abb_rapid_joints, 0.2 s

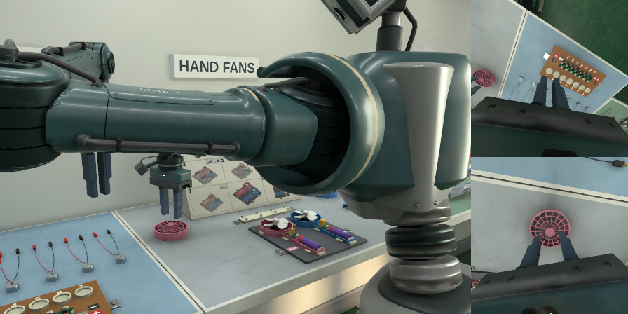R joints 87 -5 -106 48 -81 76 -44, 550 38 66, 0 1 -100, 99 11 0, 36. L joints 107 73 -93 117 100 -99 44, 380 328 233, 1 0 -100, 0 100 0, 12. Torso joints 385. Base. Camera -189 625 417, 64 -74 -21, -75 -66 1
T_ROB_R: MoveAbsJ [87.4,-4.8,-105.8,48.4,-81.1,76.4,-43.7], vmax, fine, tool0;
T_ROB_R: g_MoveTo 36.0;
T_ROB_L: MoveAbsJ [106.6,73.4,-93.1,117.1,99.8,-99.0,44.2], vmax, fine, tool0;
T_ROB_L: g_MoveTo 11.6;
Set_torso [384.5];
Set_base [0.0,0.0,0.0];

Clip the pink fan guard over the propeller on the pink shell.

T_ROB_R: MoveAbsJ [85.2,-6.0,-106.5,45.8,-81.9,74.9,-44.7], vmax, fine, tool0;
Set_base [-0.1,0.0,0.0];
